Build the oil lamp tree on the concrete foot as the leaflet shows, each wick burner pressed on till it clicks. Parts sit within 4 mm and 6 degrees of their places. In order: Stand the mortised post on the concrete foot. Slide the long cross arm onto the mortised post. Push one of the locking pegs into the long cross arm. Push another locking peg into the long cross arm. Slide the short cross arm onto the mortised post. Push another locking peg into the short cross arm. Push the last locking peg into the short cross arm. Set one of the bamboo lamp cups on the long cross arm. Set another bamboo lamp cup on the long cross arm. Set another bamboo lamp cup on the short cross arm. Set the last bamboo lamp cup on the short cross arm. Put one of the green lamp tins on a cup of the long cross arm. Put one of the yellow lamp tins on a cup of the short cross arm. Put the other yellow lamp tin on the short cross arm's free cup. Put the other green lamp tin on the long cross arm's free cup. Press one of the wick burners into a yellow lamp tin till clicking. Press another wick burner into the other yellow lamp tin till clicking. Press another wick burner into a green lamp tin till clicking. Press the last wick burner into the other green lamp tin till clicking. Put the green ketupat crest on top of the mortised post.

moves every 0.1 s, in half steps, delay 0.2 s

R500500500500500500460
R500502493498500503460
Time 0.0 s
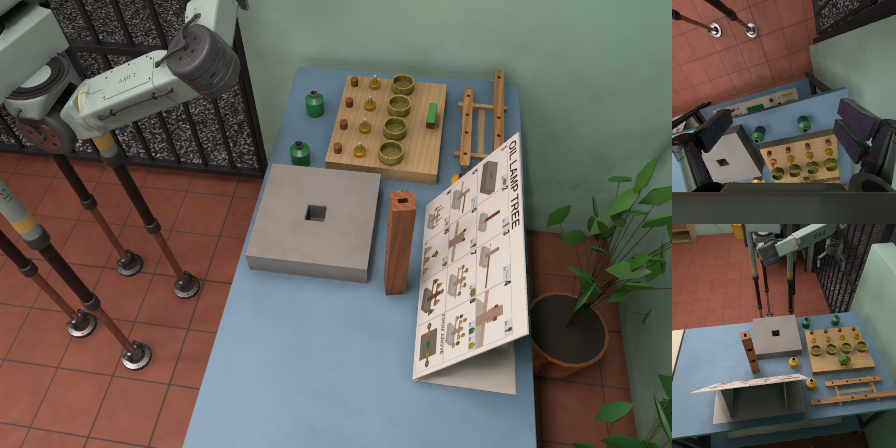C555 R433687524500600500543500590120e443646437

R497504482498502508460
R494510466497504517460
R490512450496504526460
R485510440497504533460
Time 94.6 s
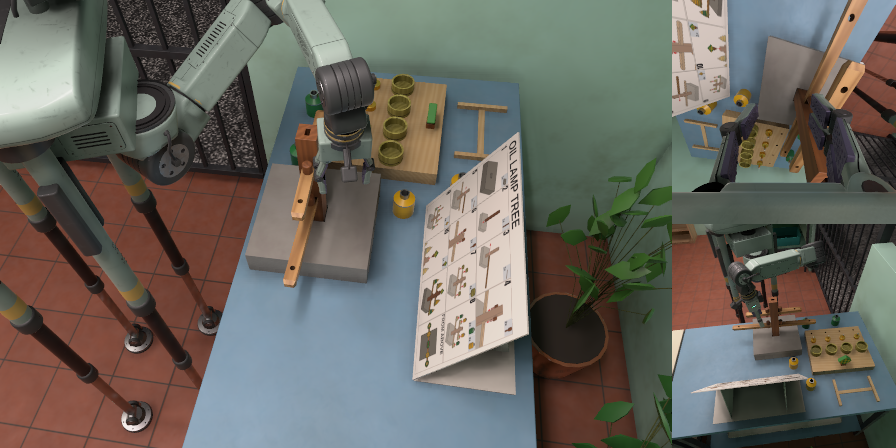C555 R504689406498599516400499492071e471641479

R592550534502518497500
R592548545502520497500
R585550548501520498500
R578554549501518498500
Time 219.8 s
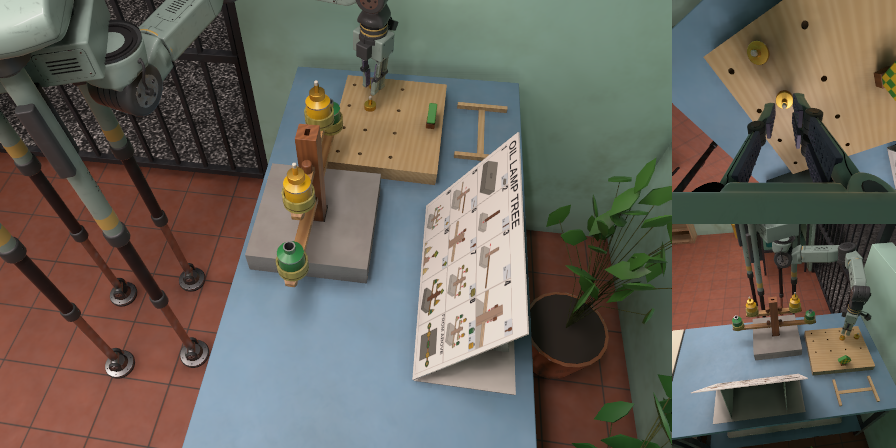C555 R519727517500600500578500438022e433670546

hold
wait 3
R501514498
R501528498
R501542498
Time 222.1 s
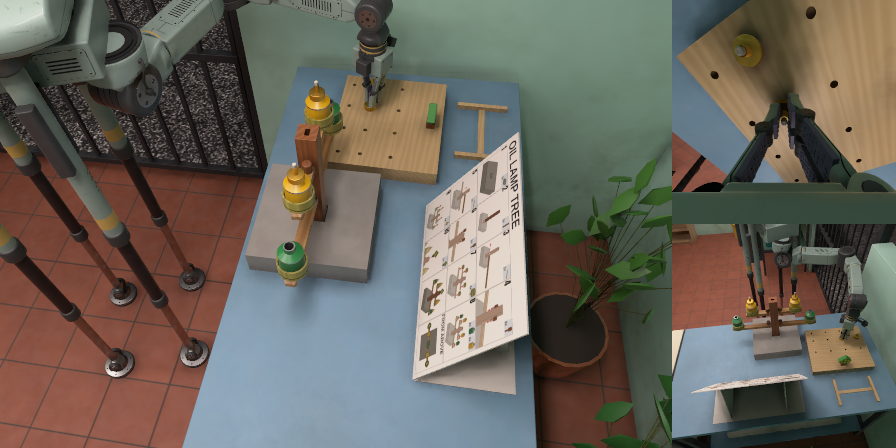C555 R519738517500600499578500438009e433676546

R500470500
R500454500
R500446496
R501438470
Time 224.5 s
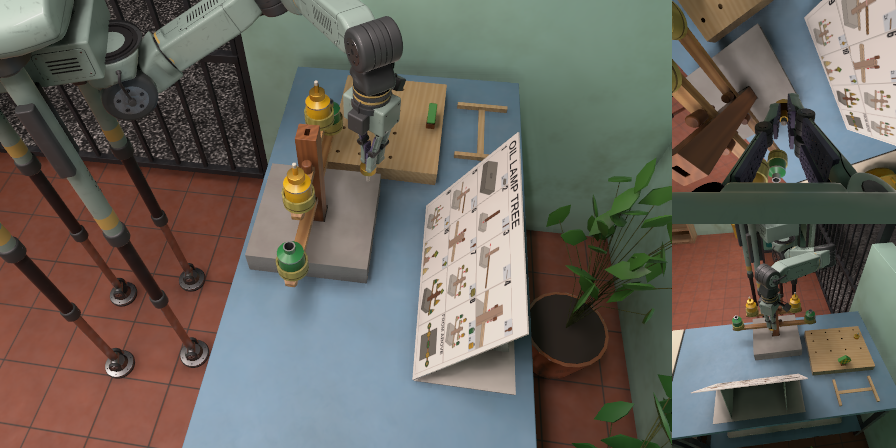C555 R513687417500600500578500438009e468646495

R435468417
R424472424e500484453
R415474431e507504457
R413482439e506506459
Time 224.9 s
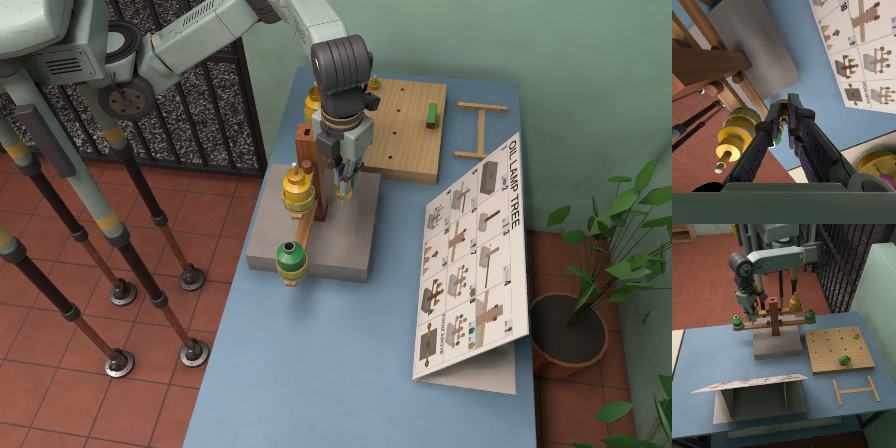C555 R502681400500600500578500438009e469640481

R414494442
R433512456
R456528472
R480530486
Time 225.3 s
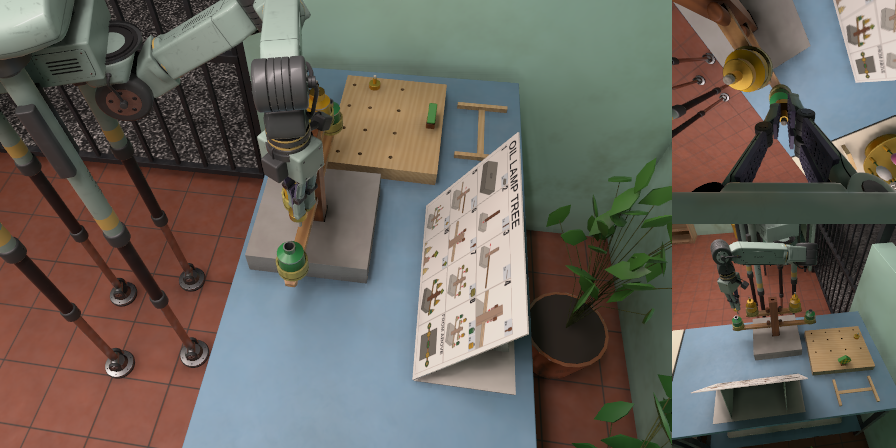C555 R481677384501600500578499438009e469640472

R496522495
R500512500
hold
hold
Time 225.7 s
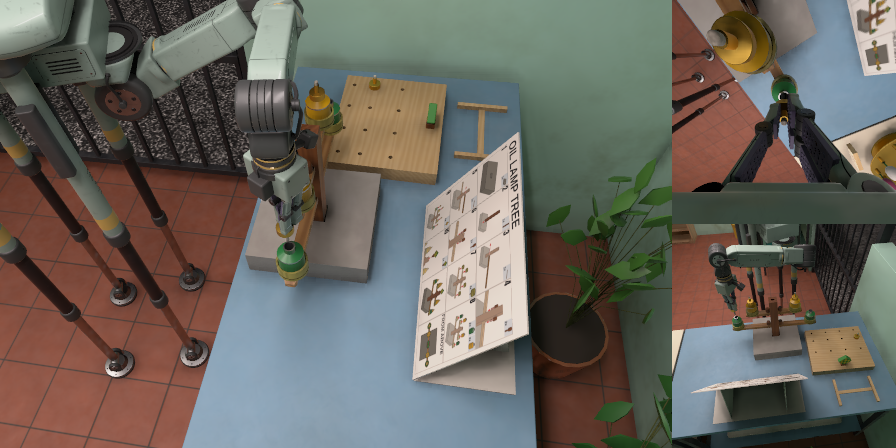C555 R477683381500600500578500438009e470641469

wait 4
R500514500499500502500
R503528499
R503540499
R500544500
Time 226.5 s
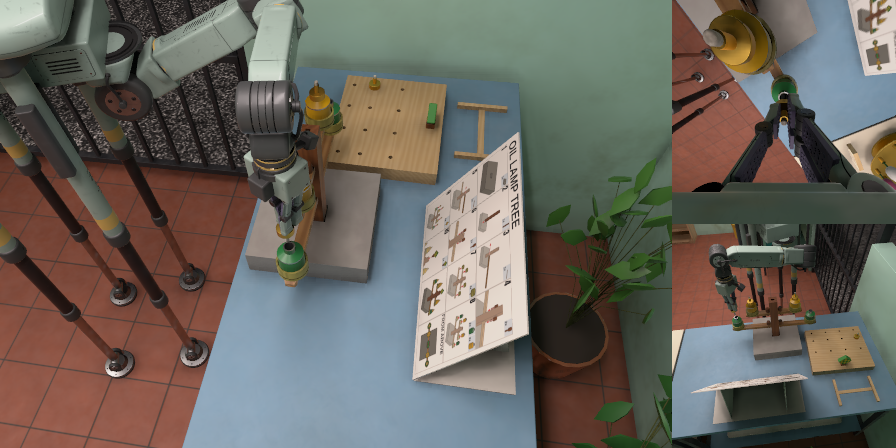C555 R477684381500600499578500438009e470642470

R498540499500502500500
R500530500
R500522500
R500518500
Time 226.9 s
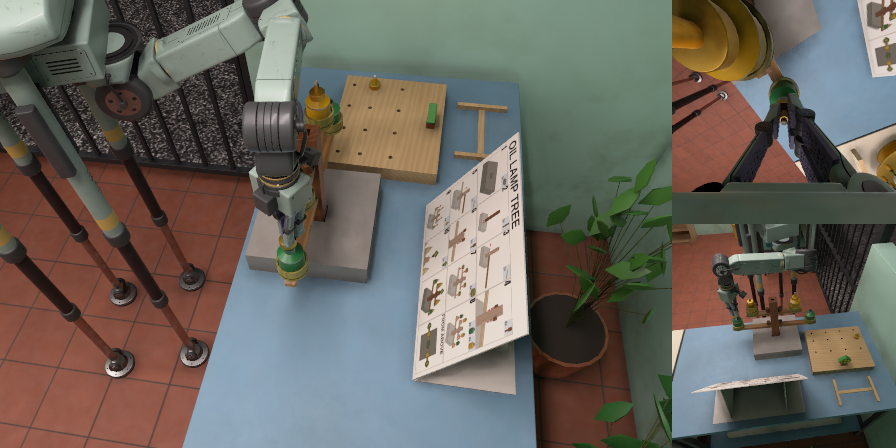C555 R478692381499600499578500438009e472645471

R499514497503500499500
R499512495507500500500
R500510493507500500500
R498510492505500499500
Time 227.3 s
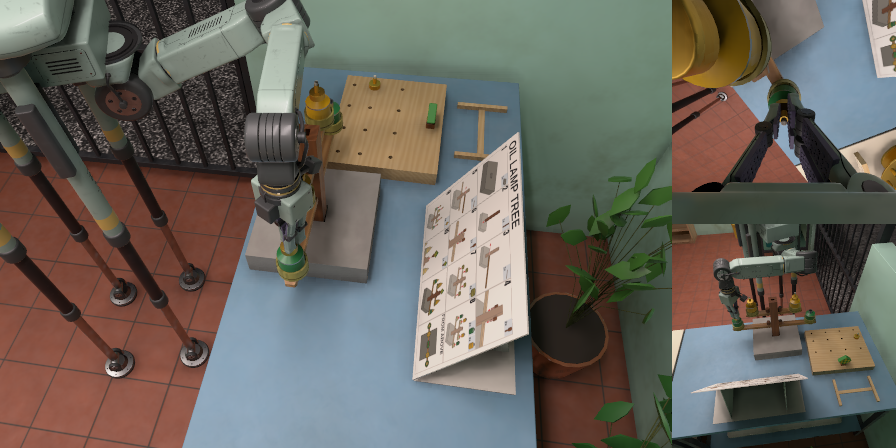C555 R478697381499600500578500437009e473647471

R500516493505500499500
R499524495505500499500
R499528497e508516491
R501534498503500499500
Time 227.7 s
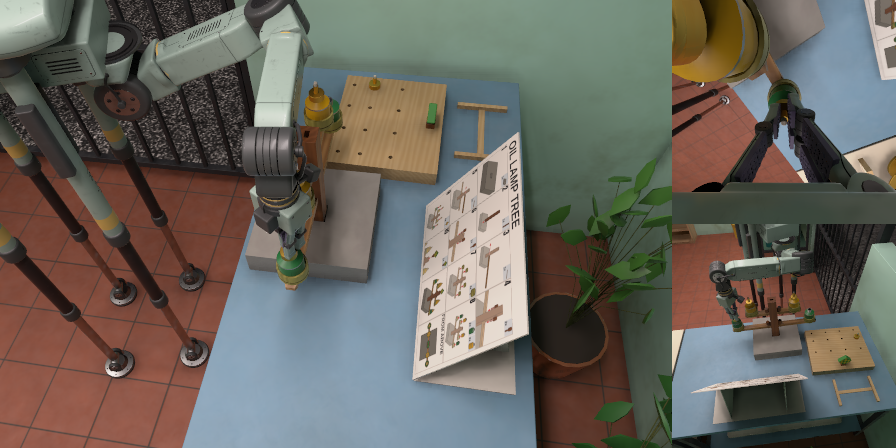C555 R477699379500600505578503437009e473647466

R503536499504500500500
R502538501
hold
R503532502
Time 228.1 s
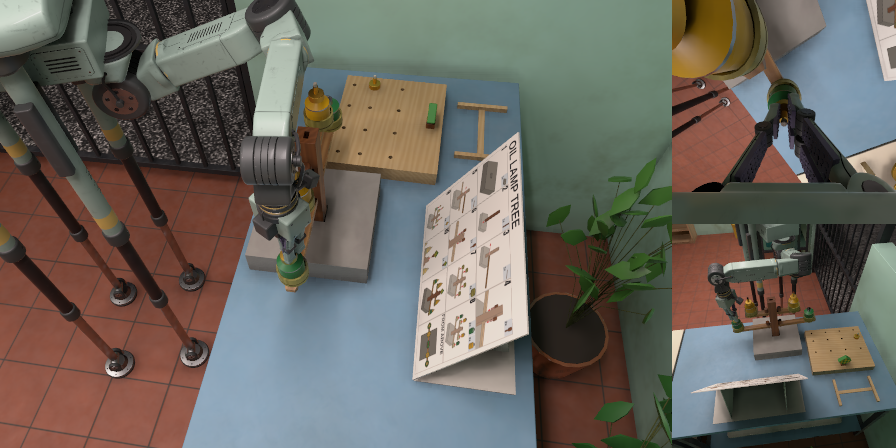C555 R477701378501600507578504437009e473648464

R502520504
R504508505499500502500
R503496507496500502500
R503488507495500501500
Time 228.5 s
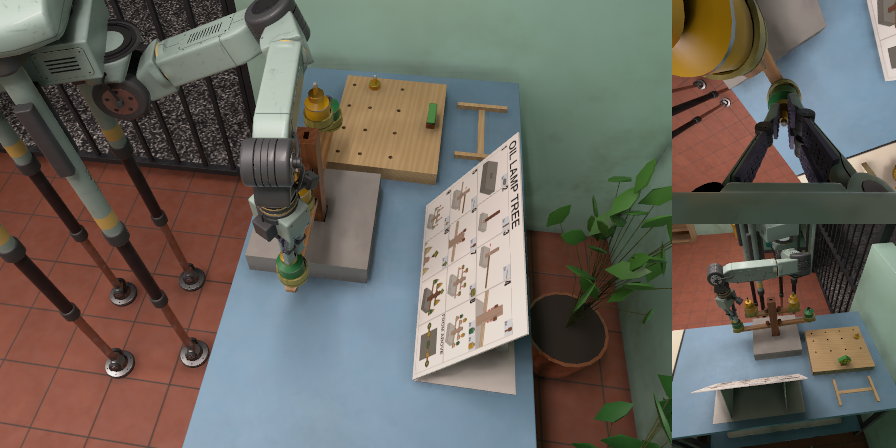C555 R477701378501600507578504437009e473648464

R502486508496500500500
R501488510496500500500
R500488507495500501500
R503490507495500501500
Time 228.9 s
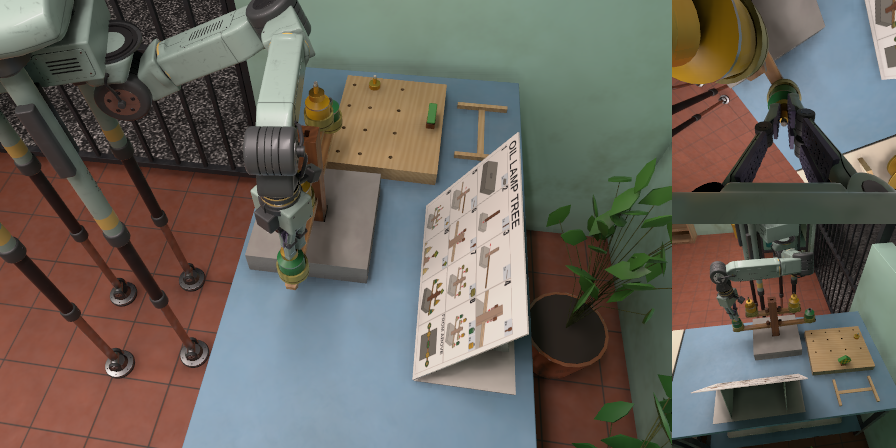C555 R478699380500600503578502437009e473647468

R502492504
R499492502
R500490500
R500492500
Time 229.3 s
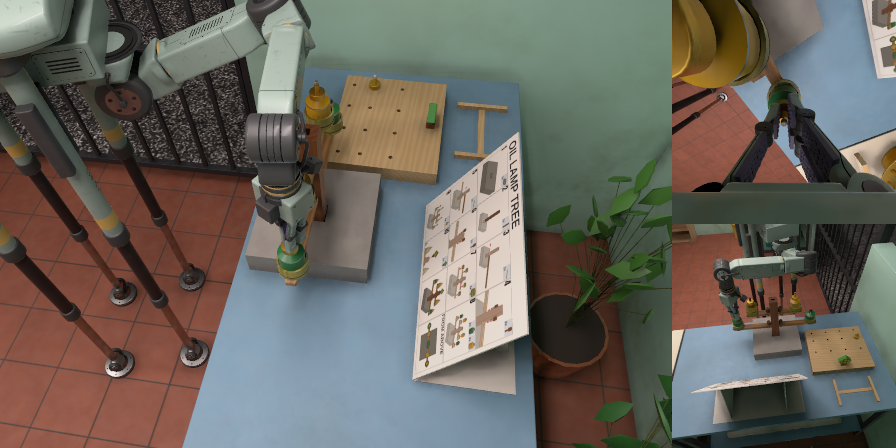C555 R478697381499600500578500437009e473647471

R500496500
R500498500
hold
R500500500497498501500
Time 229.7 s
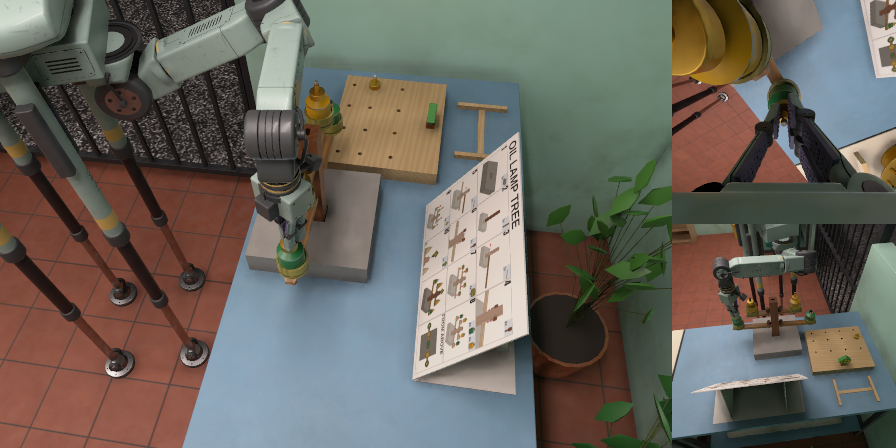C555 R478695381499600500578501437009e473646471

hold
R500500500500500500500
hold
hold
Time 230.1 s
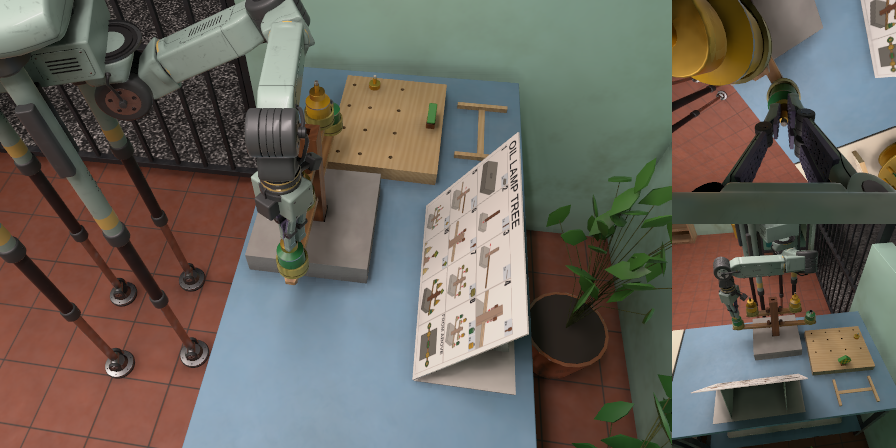C555 R478695381499600499578500438009e473646471

hold
R503504502
R506508506
R506510506497500501500
R507508504
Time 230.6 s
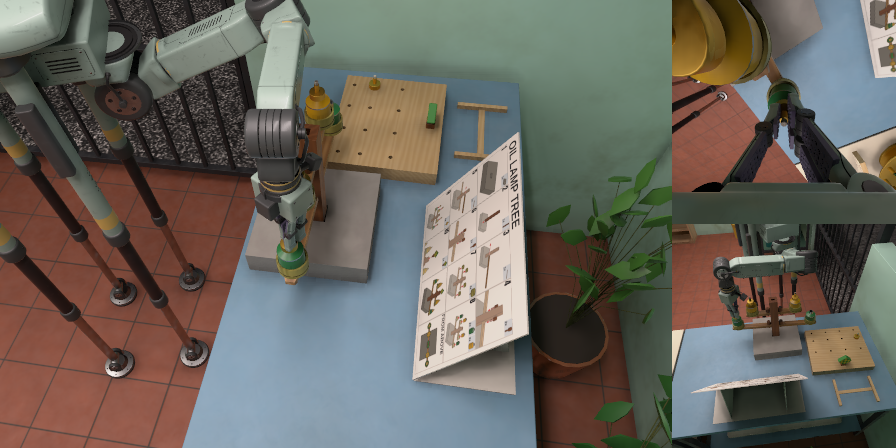C555 R478695381499600499578500437009e473646471

hold
hold
R499502497
R496504495500500500513
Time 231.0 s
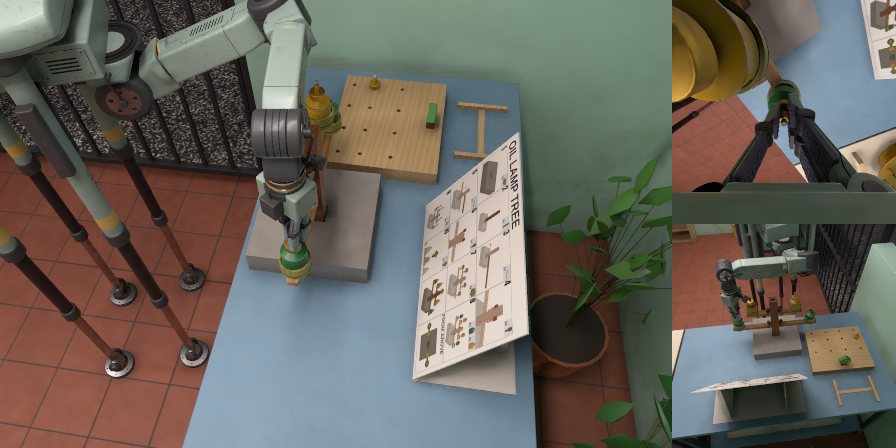C555 R479697382499600498578500437009e473648473

hold
hold
hold
hold
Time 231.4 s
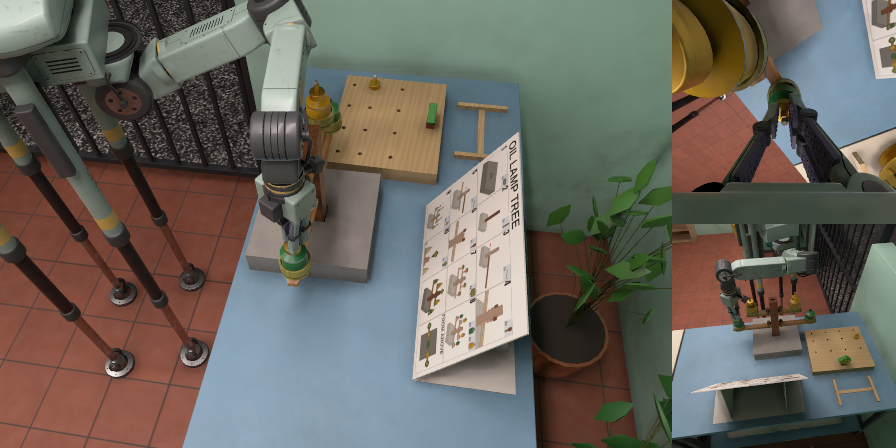C555 R479697382499600498578500437016e473648472

hold
R500486500
R500468500
R502444501
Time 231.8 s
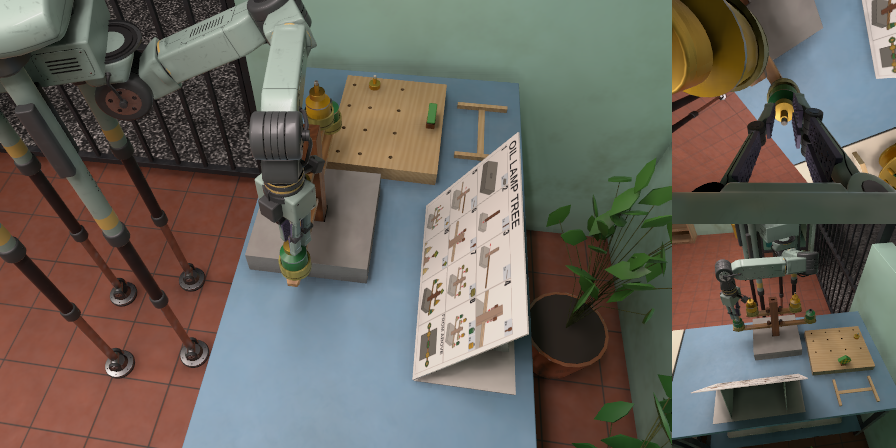C555 R479697382499600498578500437022e473648472

R504426505
R511412513e484470495
R518404525e483468501
R534412544e484472516
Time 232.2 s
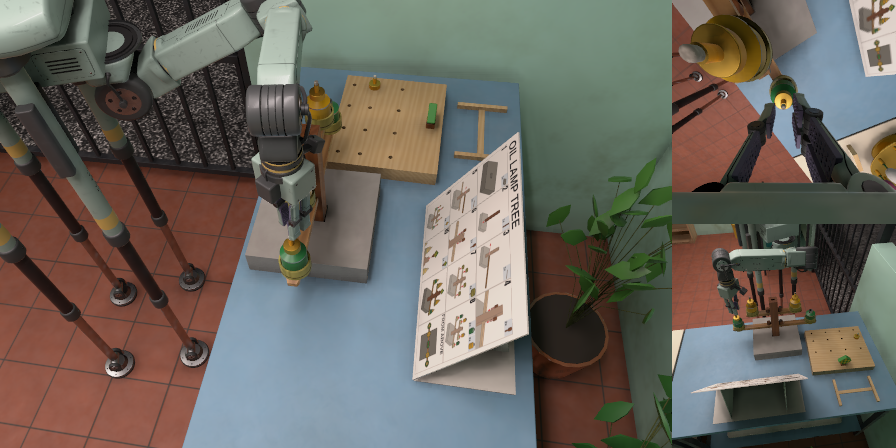C555 R480684382499600498578499437022e471643472

R549428562
R560460575
R565482586503500499500
R561500592
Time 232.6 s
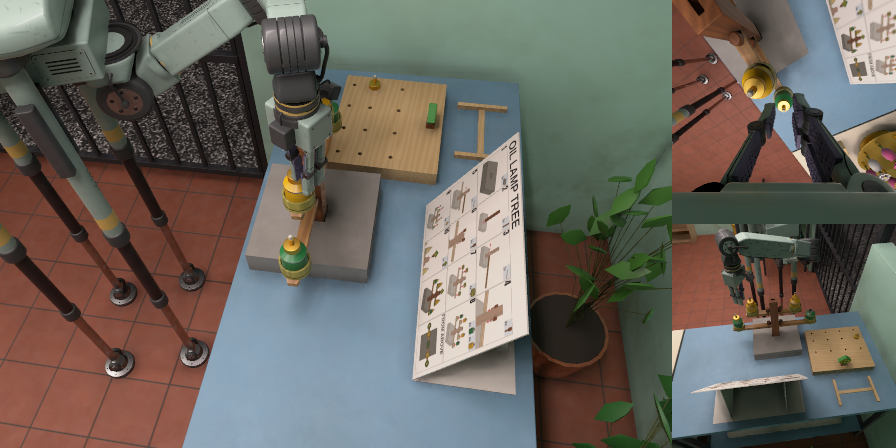C555 R488666393499600497578499437022e467637475

R553510595
R548520599
R541524599
R536530603e488532574
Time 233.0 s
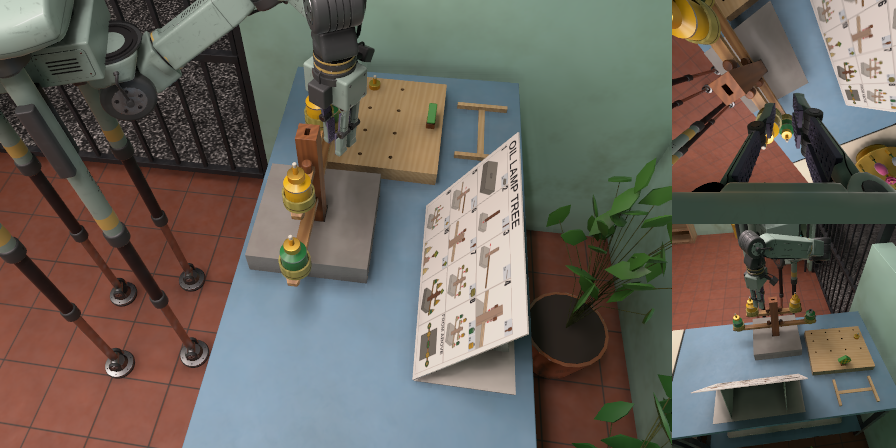C555 R499666411499600498578500438022e466639489

R530532602
R528536601
R524538600
R521540601
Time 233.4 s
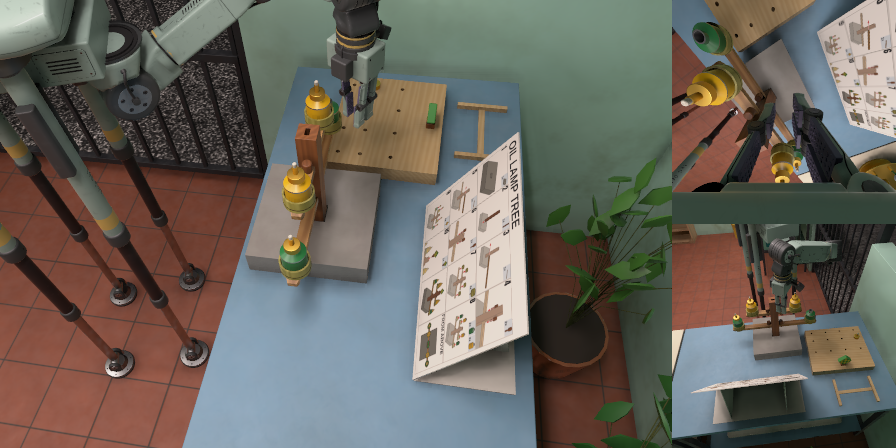C555 R508673436499600498578499437022e463645505

R518542602e459510564
R516544598e455506559
R514544601
R514544601
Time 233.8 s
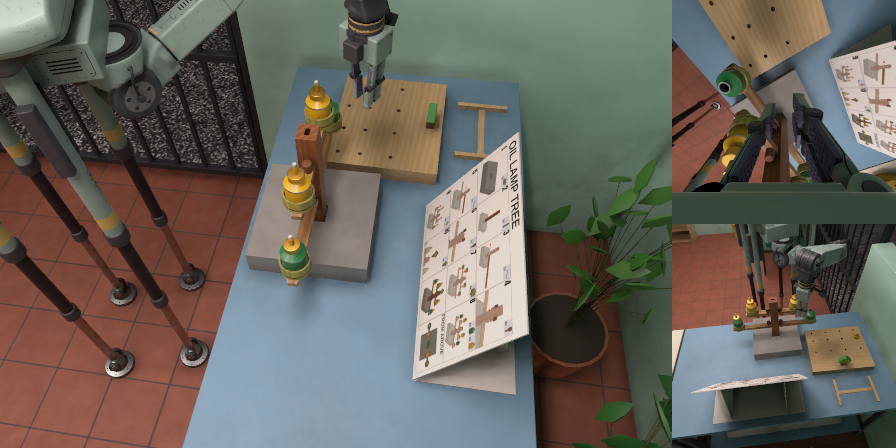C555 R513682459499600499578500437022e456650520

R515546600e461516546
R514546601e457504542
R513542599
R514546601501500498500
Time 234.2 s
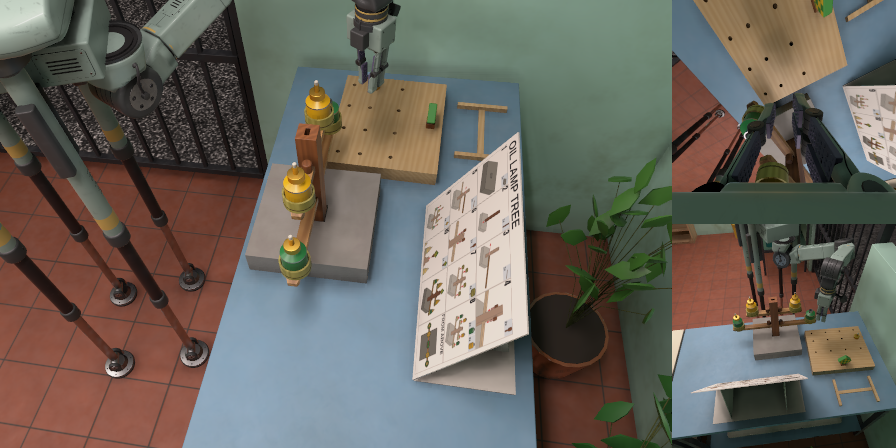C555 R515691478499600498578500437022e446654532

R515546600
R513546599
R512546600
R514550601
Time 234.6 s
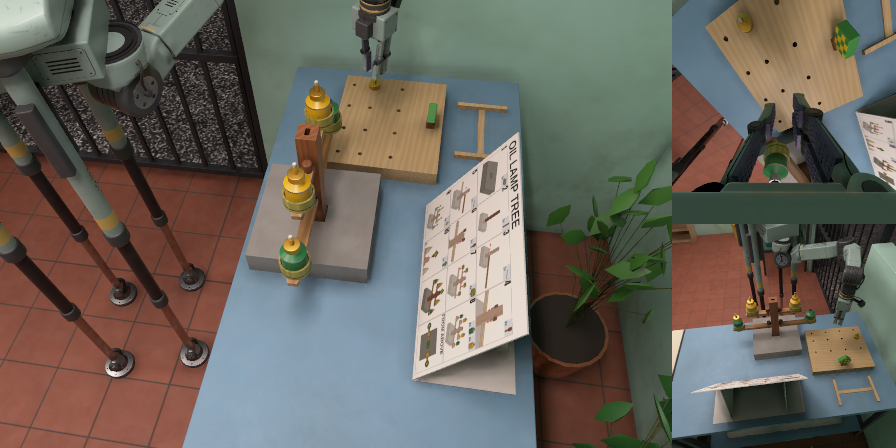C555 R519702503500600498578499437022e439659539

R515552595
R513556592503500499500
R512560586
R509560563
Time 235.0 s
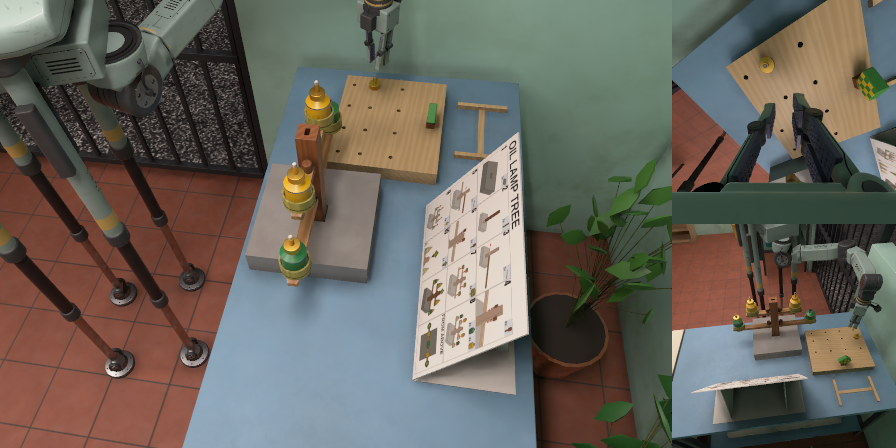C555 R521713524499600498578499437022e435665544

R506554536
R503538514
R501524503
R500510500
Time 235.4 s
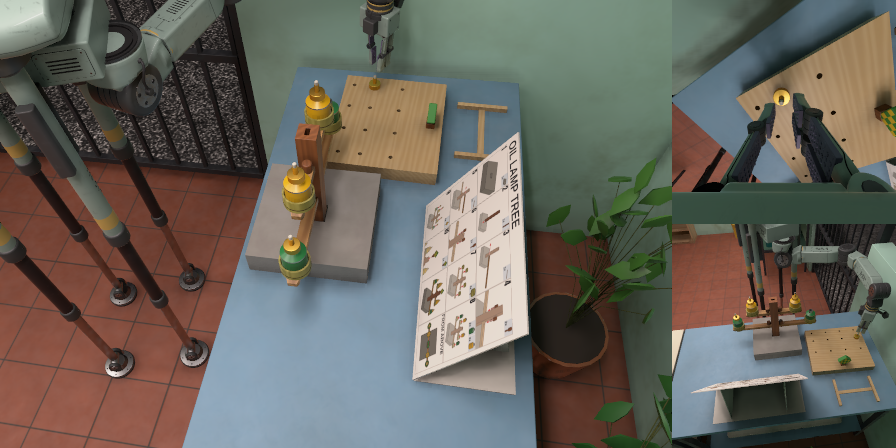C555 R523725536500600499578500437022e434672546

hold
hold
hold
hold
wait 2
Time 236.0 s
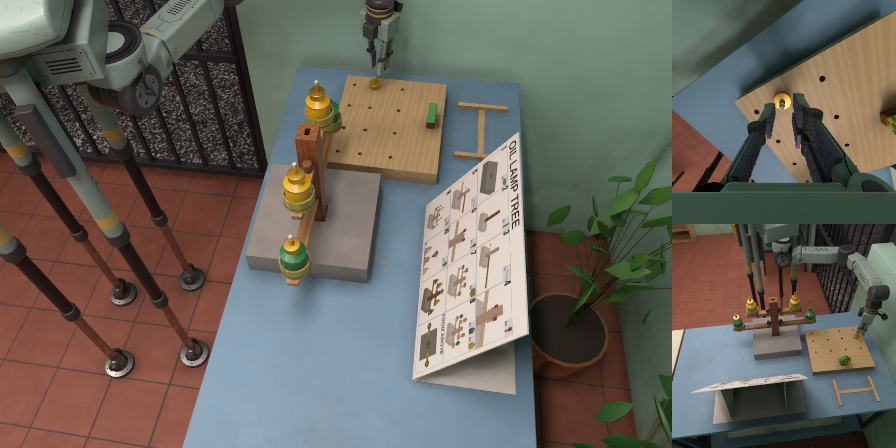C555 R523728537500600500578500437022e433673546

R497512501
R496526502
R496540502
R500544500
R500536500501498498500
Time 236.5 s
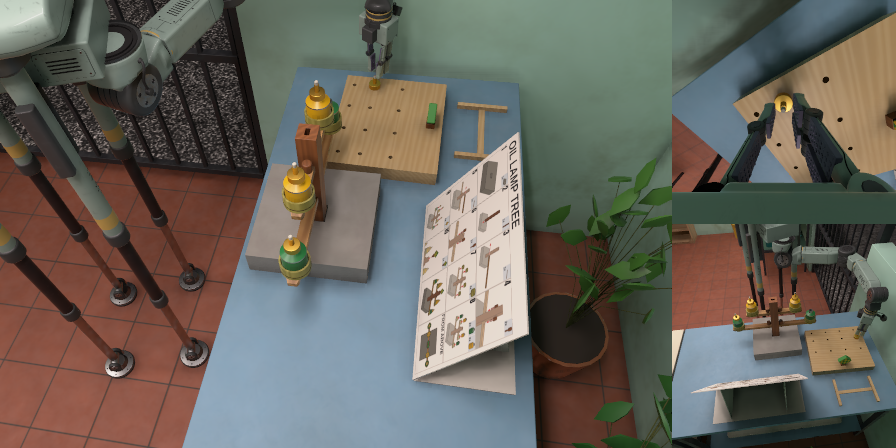C555 R523732537500600500578500437022e433674546

R500522500
R500510500500500500500
hold
hold
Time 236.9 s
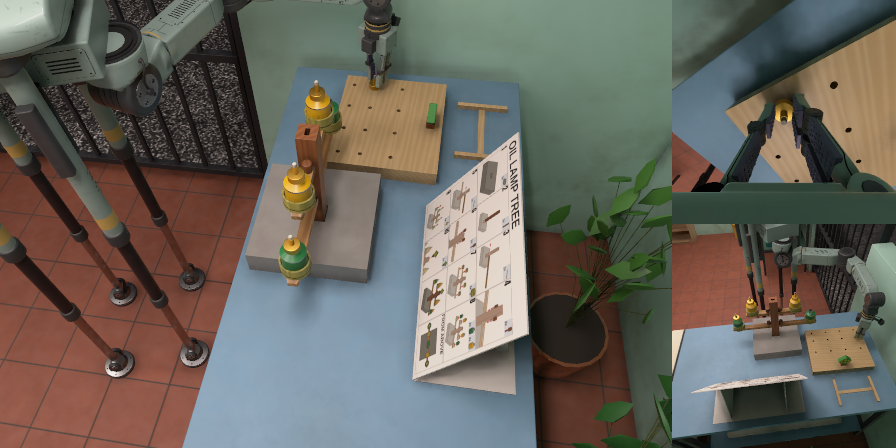C555 R522738537500600500578500438022e432678547

R500498500500500500478
hold
R500500500
hold
hold
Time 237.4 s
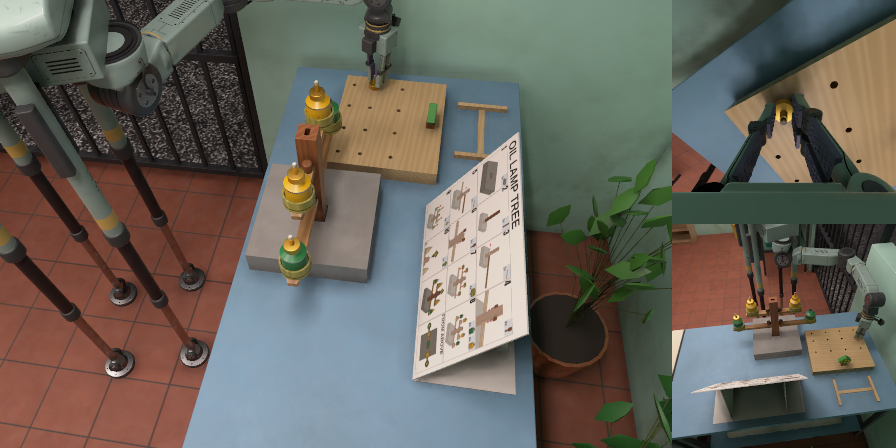C555 R523738537500600500578500438021e433678547

hold
hold
hold
hold
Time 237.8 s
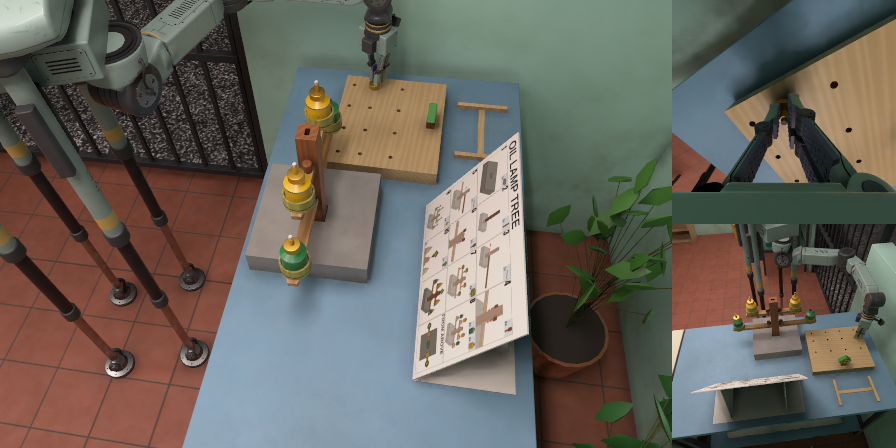C555 R523738537500600500578500438009e433678547

hold
R500486500
R500470500
R500454500
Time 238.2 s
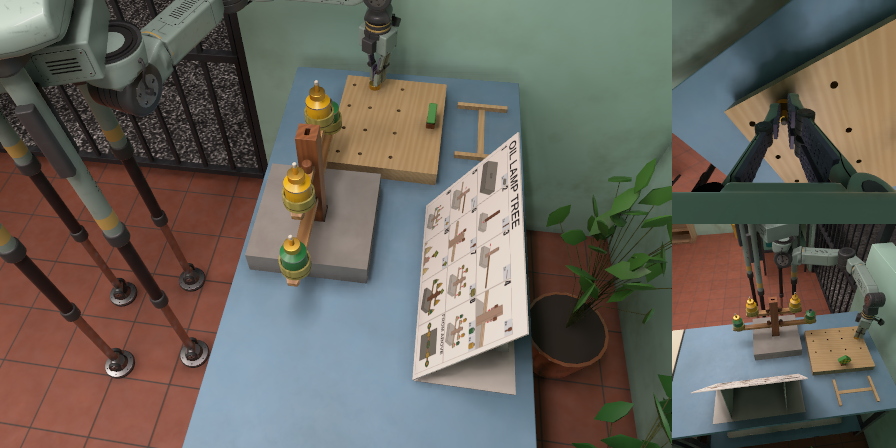C555 R523738537500600500578500438009e433678547

R498444496
R490432478
R481426458
R471426443e487470502
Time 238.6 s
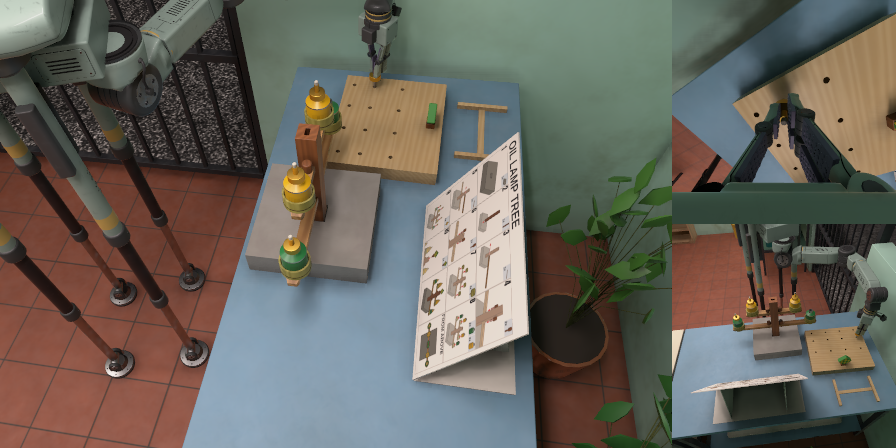C555 R522729537500600500578500438009e432673547

R467426431e488468500
R463430425
R463432422
R462436419
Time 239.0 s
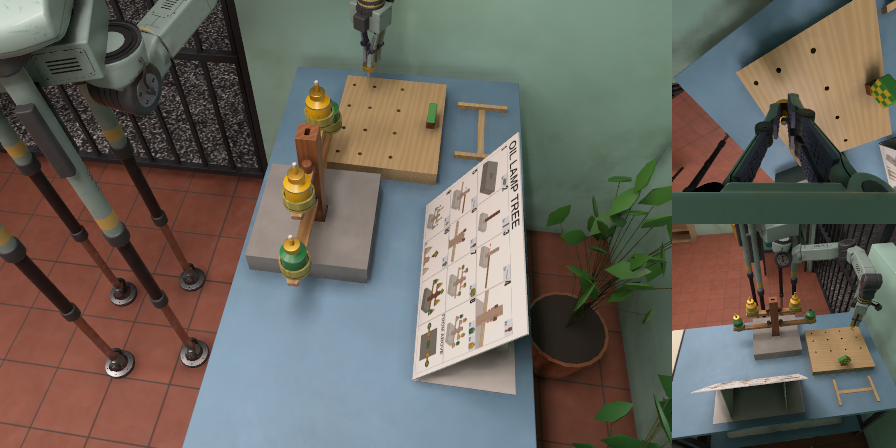C555 R517713525501600500578500438009e430666547

R462438419
R460436418
R461436416
R461440416
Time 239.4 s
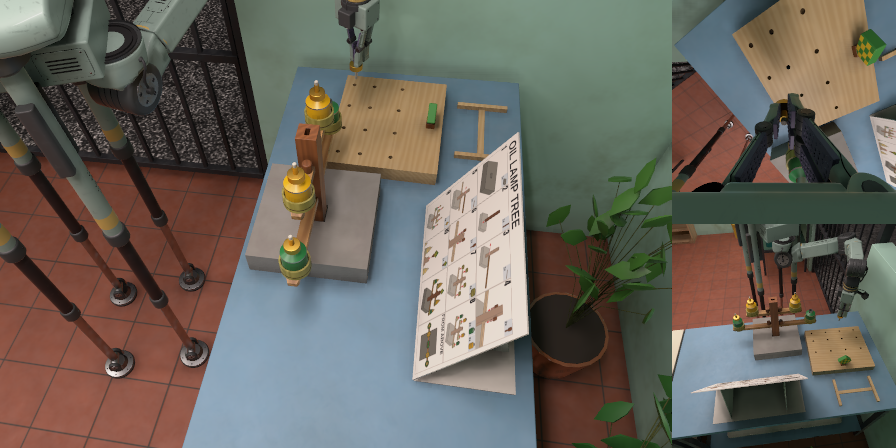C555 R509699508501600500578500438009e428657545

R461442416
R462448419
R463458422
R471482439
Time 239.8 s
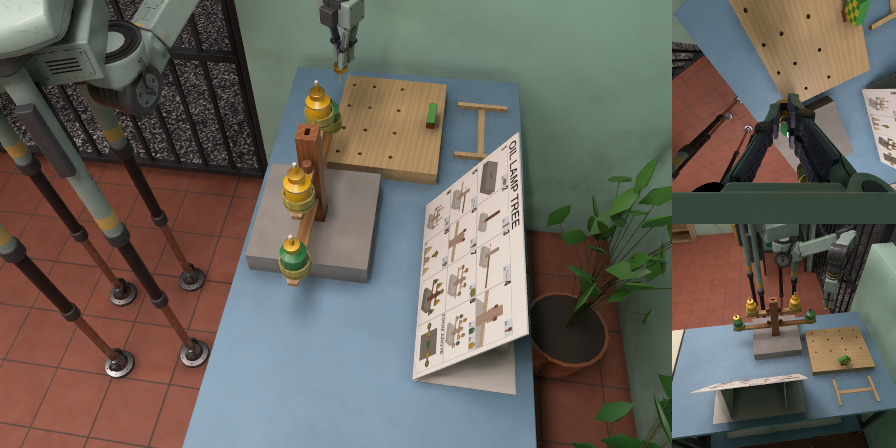C555 R500685490501600500578500438009e429648541

R482504459
R492516481
R497518493e505514503
hold
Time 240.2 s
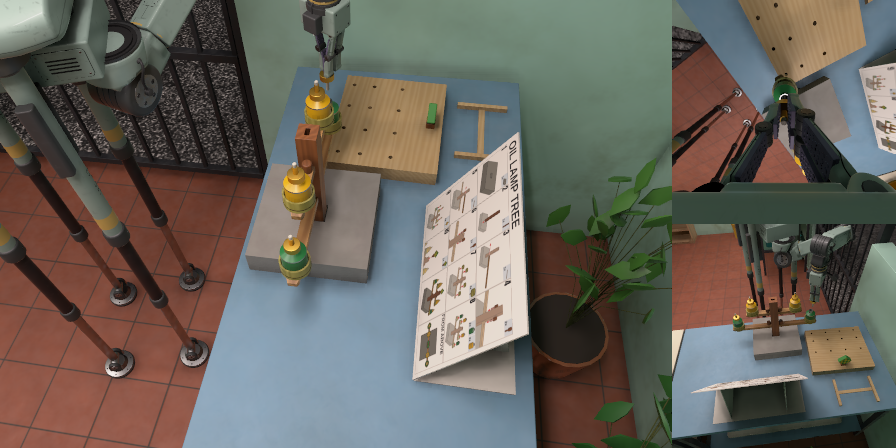C555 R494681476500600500578500438009e431643537

hold
R502500501
hold
hold
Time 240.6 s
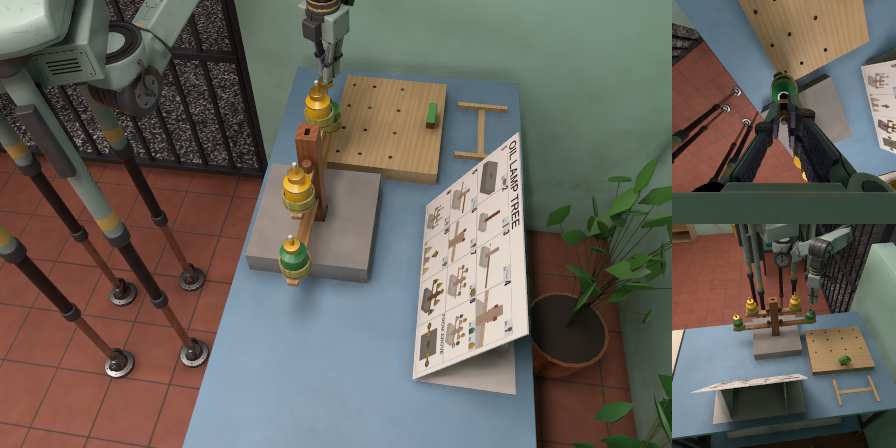C555 R493683475500600500578500438009e432645538

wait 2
R499512502
R499526502
R502540501
R500544500
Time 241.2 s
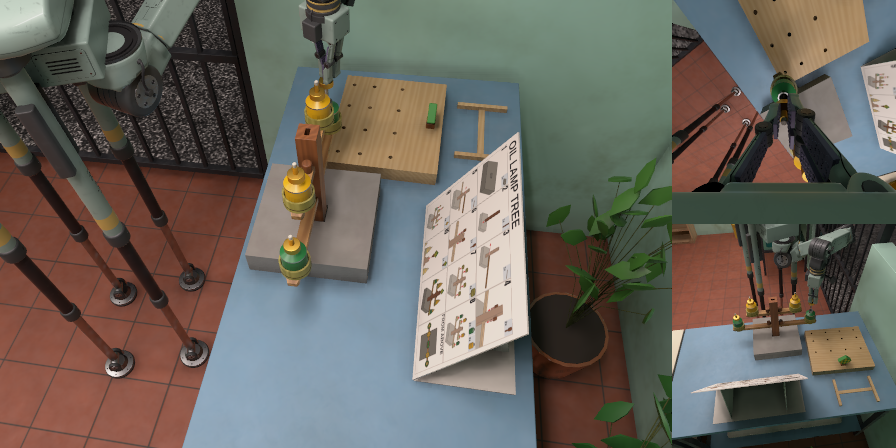C555 R493684475500600500578500438009e432645538

R500540500
R500530500
R500522500
R500518500
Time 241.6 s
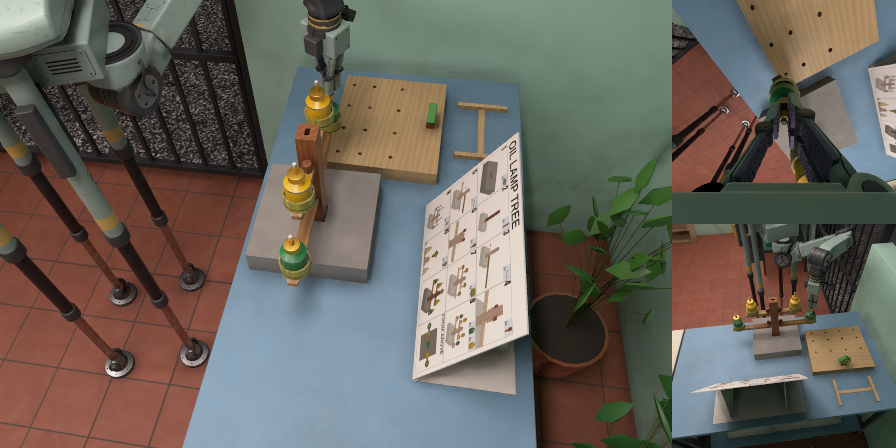C555 R494693476500600500578500438009e432649540

R501514503497502501500
R501510505495500501500
R502510508492500502500
R501512510
